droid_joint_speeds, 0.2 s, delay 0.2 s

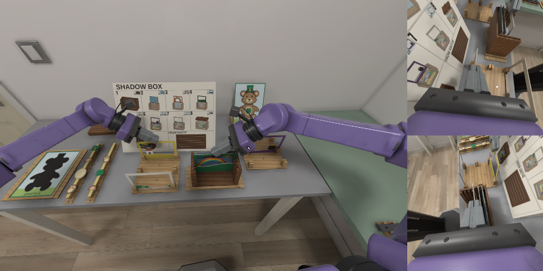R joints 126 65 57 121 125 52 -65, 446 -104 158, 8 75 -65, 99 -10 0, 1. L joints 98 46 79 82 123 78 -96, 564 110 130, -8 -77 -63, -99 11 0, 1. Torso joints 692. Base. Camera 131 -13 561, 70 -11 -71, -15 -99 0

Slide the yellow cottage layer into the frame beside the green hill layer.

[-0.02, -0.01, 0.00, -0.01, 0.01, -0.01, -0.01, 0.83, 0.37, -0.10, 0.10, -0.15, -0.04, 0.38, 0.16, 1.00, 0.000, 0.000, 0.000, 0.00]
